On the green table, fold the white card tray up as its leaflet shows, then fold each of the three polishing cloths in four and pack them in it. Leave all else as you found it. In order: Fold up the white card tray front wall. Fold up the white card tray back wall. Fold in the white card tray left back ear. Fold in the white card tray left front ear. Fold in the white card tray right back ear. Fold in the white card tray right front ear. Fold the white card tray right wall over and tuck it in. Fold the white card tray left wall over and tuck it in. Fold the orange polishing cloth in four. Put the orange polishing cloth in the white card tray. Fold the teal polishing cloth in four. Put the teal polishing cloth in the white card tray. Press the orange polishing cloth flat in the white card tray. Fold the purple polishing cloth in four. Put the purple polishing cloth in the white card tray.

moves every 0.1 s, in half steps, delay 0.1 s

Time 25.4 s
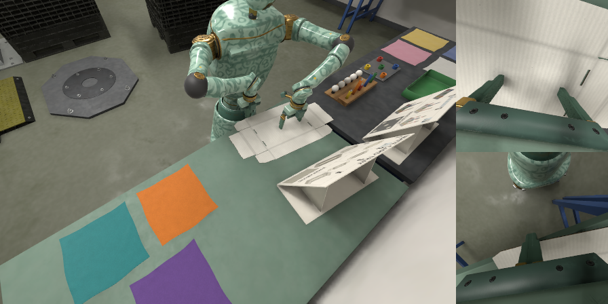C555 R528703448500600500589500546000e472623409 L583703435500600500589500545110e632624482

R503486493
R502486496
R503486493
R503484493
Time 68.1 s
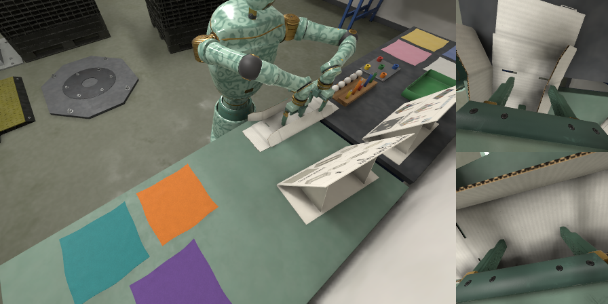C555 R587703441500600500584500554110e523617428 L619695460501600498553498415070e657637521

hold
hold
hold
L502502496
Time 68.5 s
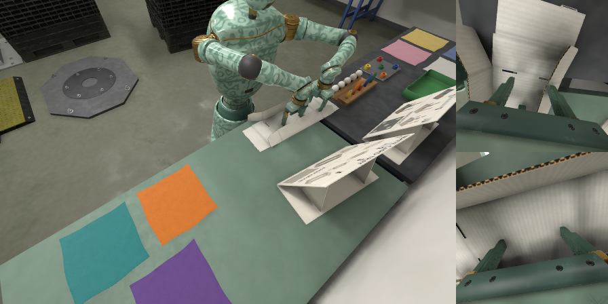C555 R587703441500600500584500554110e523617428 L619695460501600498553498415070e657637521

L505494490
L510488482
L516486476
L518488472
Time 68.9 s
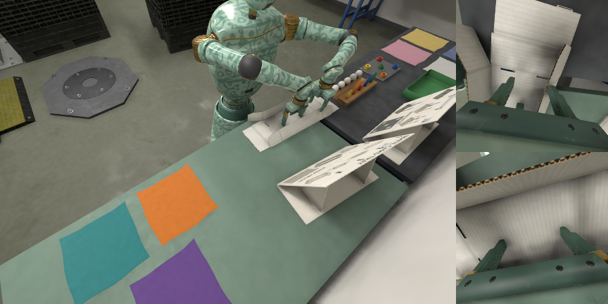C555 R587703441500600499584500554110e523617428 L620693458500600499553499415069e657636520

L522494467
L530508457
L540522455
L551530484
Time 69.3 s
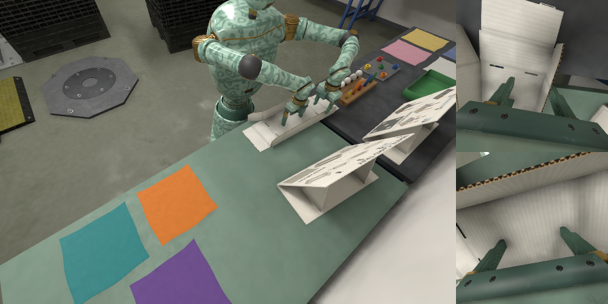C555 R587703441500600499584500554110e523617428 L624692450499600500553500415069e655636516

L559530519
L559524536
L550516537
L524504534
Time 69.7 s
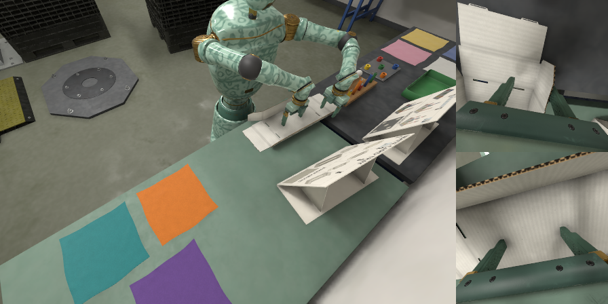C555 R587703441500600499584500554110e523617428 L636698452499600500553500415069e657639521

L499496532
L486494530
L484496527
L481498526
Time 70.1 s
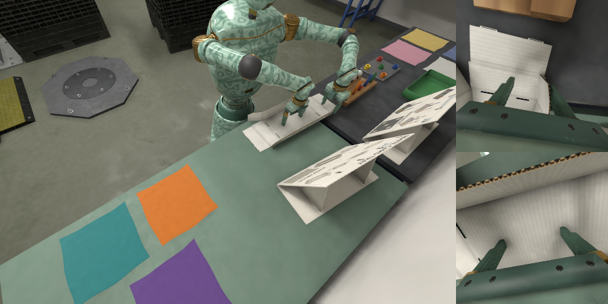C555 R587703441500600500584500554110e523617428 L637697459500600500553500415069e658639528

L476498525
L471496521
L466494514501500502500
L465492505496500509500
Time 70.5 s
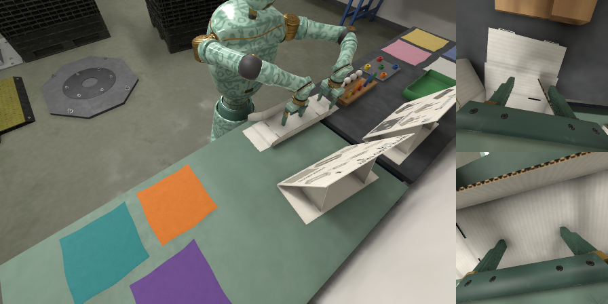C555 R587703441500600500584500554110e523617428 L632696465500600500553500415069e659638532

L463488497490500518500
L462488489486500523500e502496518
L462488481486500523500
L466492476488500522500
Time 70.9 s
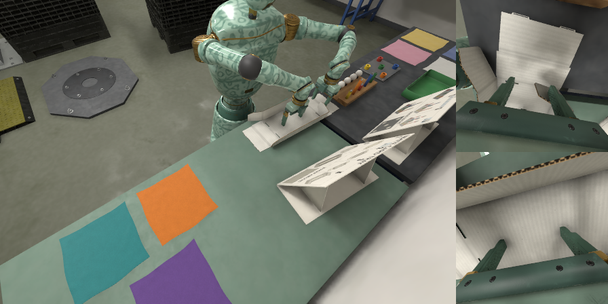C555 R587703441500600499584500554110e523617428 L624694465489599493553500415069e659637534

L468496473487500520500
L474500469488500519500
R498528501 L478502465488500519500
L482506464491500515500
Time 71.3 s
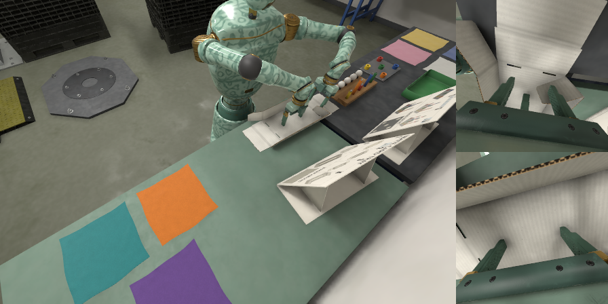C555 R587703441500600499584500554110e523617428 L617692460475596485553500415069e659639535

L489508467495500508500
L493510471498500504500
L496510474
L499508479
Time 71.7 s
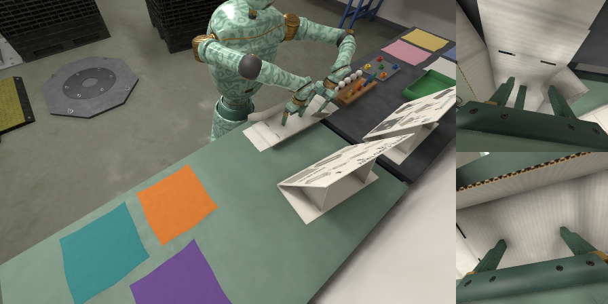C555 R587703441500600499584500554110e523617428 L614694453468593481553501415069e658642531

L499506487
hold
L502502496
hold
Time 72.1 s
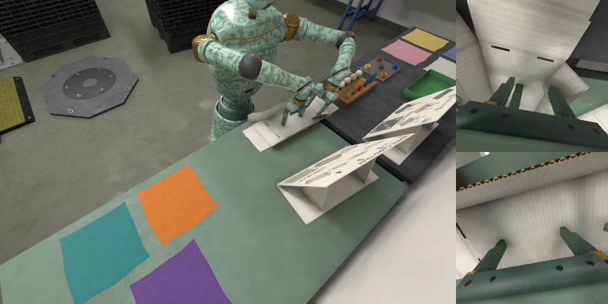C555 R587703441500600499584500554110e523617428 L613695450468593480553500415069e658642528

hold
L502502499
hold
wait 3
L502504496
